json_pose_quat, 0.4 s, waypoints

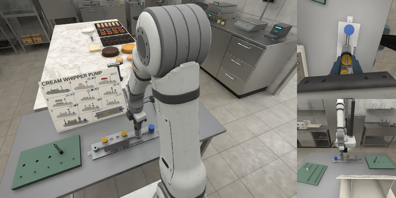R 437 8 114, 0 0 -100, -98 -19 0, 27. Base. Camera 1 120 715, 68 -27 -68, -37 -93 0
{"arm": {"position": [0.437, 0.008, 0.114], "rotation": [0.002, -0.772, 0.636, -0.001], "gripper": 0.027}, "base": [0.000, 0.000, 0.000]}

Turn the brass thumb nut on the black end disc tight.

{"arm": {"position": [0.436, 0.007, 0.114], "rotation": [0.001, -0.443, 0.896, 0.000], "gripper": 0.023}}
